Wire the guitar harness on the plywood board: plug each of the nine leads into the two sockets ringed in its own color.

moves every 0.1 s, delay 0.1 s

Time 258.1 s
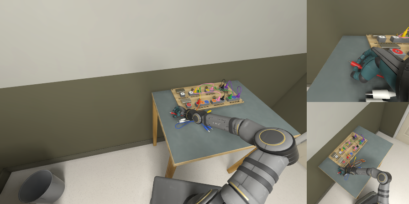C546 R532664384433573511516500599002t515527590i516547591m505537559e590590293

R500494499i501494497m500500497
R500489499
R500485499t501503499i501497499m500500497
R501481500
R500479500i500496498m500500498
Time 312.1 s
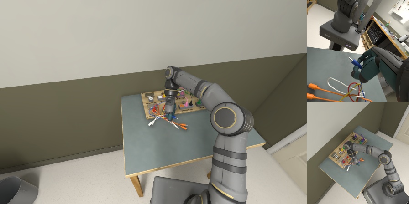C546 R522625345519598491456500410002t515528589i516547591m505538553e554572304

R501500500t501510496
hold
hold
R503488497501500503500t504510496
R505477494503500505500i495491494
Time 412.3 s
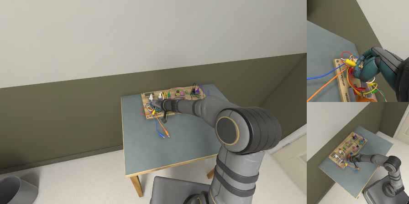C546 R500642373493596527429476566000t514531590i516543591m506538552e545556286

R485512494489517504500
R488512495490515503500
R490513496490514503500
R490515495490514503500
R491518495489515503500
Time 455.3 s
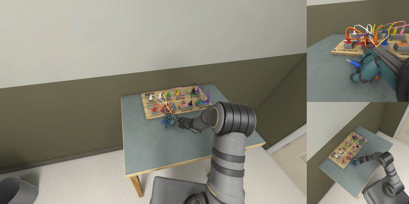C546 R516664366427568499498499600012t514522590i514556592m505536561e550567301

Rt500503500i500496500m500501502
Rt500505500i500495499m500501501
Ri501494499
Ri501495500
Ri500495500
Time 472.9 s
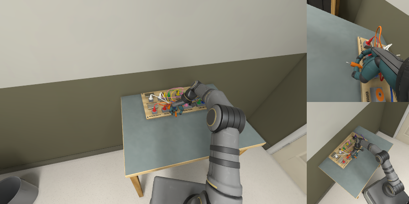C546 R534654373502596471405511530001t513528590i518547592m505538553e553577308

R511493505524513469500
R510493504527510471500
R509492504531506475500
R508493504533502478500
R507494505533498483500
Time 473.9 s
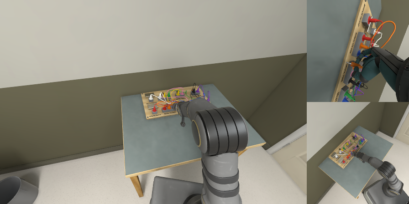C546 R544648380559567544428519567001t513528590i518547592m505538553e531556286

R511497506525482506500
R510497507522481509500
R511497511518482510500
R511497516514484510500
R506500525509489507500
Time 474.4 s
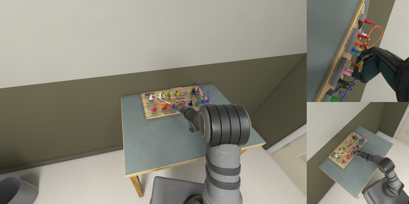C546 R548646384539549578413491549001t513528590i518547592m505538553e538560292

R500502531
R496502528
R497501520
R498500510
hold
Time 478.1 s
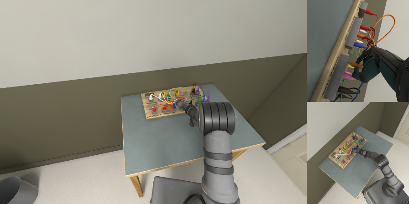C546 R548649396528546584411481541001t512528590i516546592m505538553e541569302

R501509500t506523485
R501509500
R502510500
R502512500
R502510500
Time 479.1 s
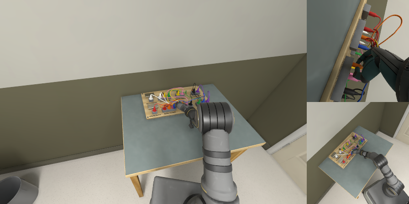C546 R548652396528545584411480540000t510529590i516546592m505538553e541571304

hold
R502501500t506521487i504481485
R502500500t505510495i502492494m500499504
Rt504496501i499507499m500500506
Rt503490501i498513500m500499508
R500500495t502488501i495514500m500500506
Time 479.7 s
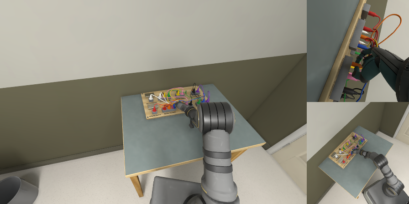C546 R548652396528546584411480541001t513529590i519548592m505537556e541570304

R498496487i497510500
R494490473t500497500i499503500
R492486461i499500500
R491486460
R493489466i500499500
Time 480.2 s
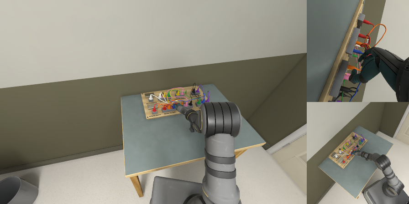C546 R546649386528546584411481541017t514519591i514560592m505537562e540565299

R496493480
R499497491
hold
hold
hold
R501487491
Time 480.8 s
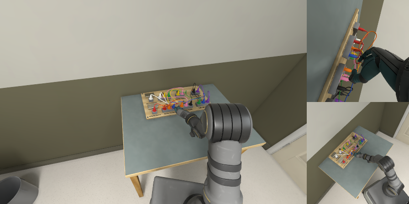C546 R544647379528546584411481541017t514519591i514560592m505537562e540560293

R501474482
R501463476
R501461476
R501460477
R501462479
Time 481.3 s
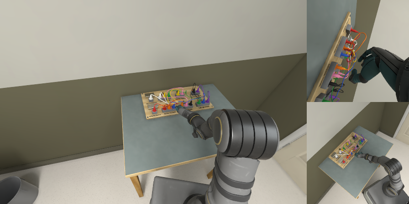C546 R544638373528546584411481541017t514519591i514559592m505537562e542553281

R501474486
R501487494
R501497499
hold
hold
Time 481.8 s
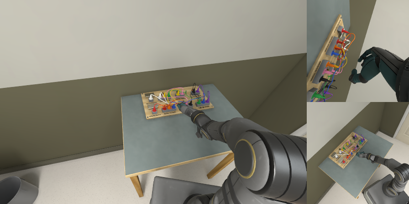C546 R544626366528546584411481541017t514519591i514559592m505537562e543549267

hold
hold
hold
hold
hold
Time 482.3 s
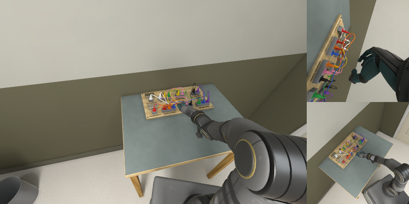C546 R544626366528546584411481541017t514519591i514559592m505537562e543549267

hold
hold
hold
hold
hold
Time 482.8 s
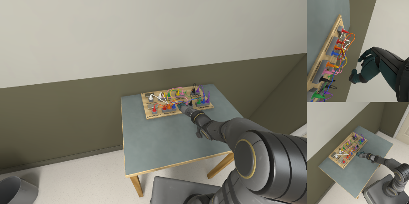C546 R544626366528546584411481541017t514519591i514559592m505537562e543549267

done
